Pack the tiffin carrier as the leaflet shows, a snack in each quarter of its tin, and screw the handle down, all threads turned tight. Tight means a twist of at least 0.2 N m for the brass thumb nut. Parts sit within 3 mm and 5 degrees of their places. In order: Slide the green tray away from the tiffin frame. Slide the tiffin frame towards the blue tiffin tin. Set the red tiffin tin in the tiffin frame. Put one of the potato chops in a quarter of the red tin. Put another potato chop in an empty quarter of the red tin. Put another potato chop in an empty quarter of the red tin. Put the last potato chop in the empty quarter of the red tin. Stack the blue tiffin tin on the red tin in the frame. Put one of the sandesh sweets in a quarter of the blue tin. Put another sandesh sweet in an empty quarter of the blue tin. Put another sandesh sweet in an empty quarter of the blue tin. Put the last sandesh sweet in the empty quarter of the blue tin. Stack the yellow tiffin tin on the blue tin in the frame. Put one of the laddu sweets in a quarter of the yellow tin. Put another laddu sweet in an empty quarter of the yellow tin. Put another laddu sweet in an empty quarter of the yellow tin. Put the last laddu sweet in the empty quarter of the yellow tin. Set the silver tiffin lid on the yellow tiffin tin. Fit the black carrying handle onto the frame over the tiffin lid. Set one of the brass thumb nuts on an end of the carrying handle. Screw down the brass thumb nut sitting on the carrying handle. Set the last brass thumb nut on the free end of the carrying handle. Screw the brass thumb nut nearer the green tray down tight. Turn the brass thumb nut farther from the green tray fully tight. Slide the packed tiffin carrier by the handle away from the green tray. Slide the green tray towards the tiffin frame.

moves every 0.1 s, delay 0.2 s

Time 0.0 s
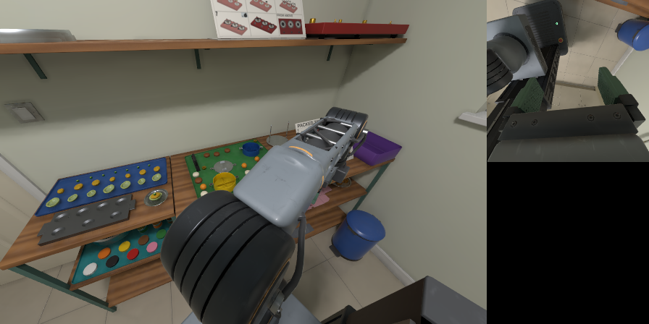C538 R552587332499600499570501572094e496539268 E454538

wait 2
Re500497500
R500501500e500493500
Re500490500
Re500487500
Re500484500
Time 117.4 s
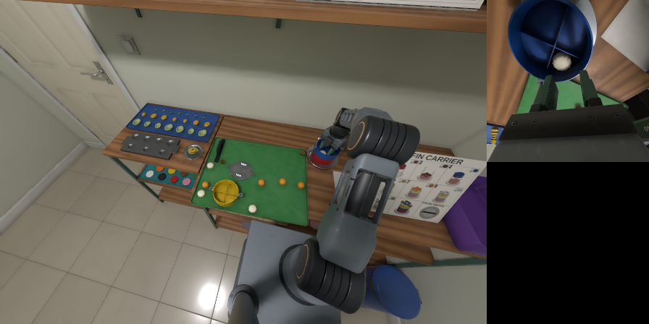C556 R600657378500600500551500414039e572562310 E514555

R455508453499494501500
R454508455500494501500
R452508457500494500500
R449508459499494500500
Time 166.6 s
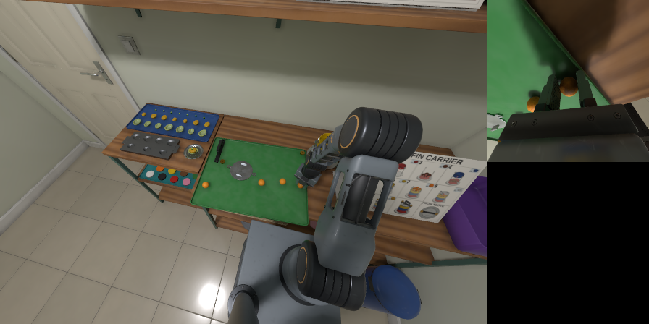C556 R571680344500600500577500437030e561554306 E514555

R502485502
R504483504
R507485507500502500500
R509486511500504500500
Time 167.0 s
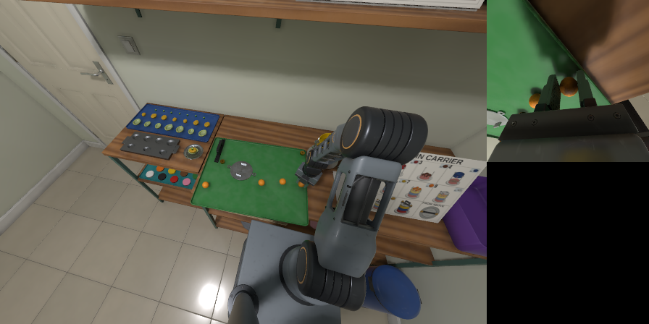C556 R571677344500600500577500437030e561552304 E514555

R513484515500507500500
R520476523500510500500
R526469531500512500500
R530465535500513500500
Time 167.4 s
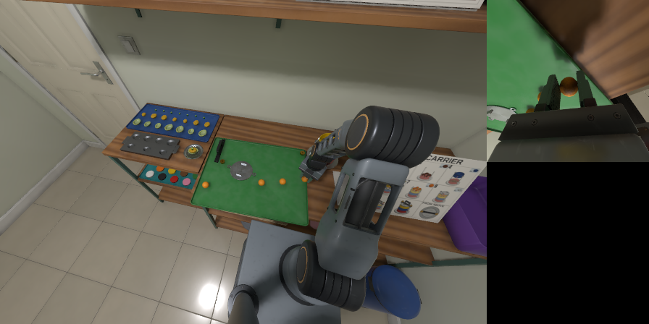C556 R575670348500600500574500432030e562550301 E514555

R531464536500514500500
R531465535500515500500
R528468533500514499500
R524475528500510499500
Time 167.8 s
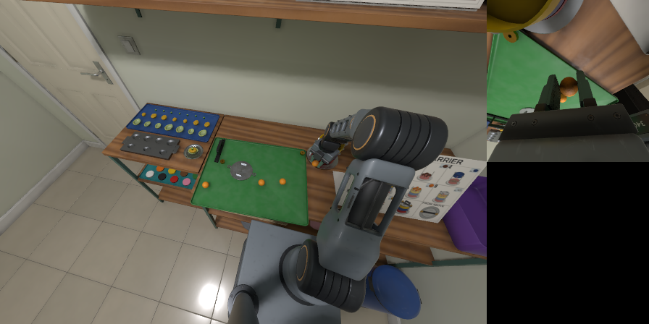C556 R587656363499600500559500420030e565551301 E514555

R520481524500506500500
R521484524500507500500
R521487524501509500500
R516491518501507500500
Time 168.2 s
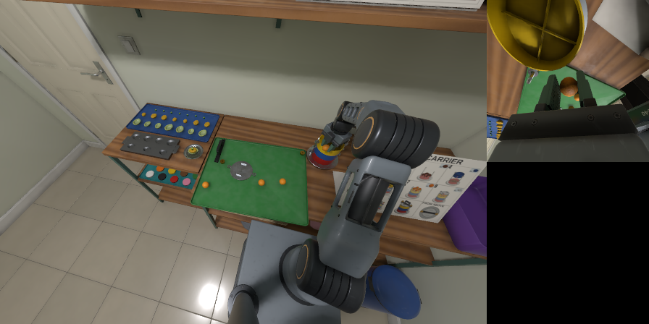C556 R597645375500600499546500411030e569556305 E514555

R509494511500504500500
R504497505
hold
hold
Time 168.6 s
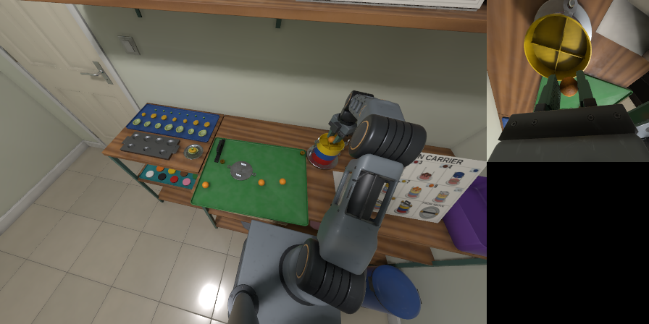C556 R604641383500600500537500407030e572562310 E514555

hold
hold
R500505500500498500500
R500509500500495500500
R500513501500493500500
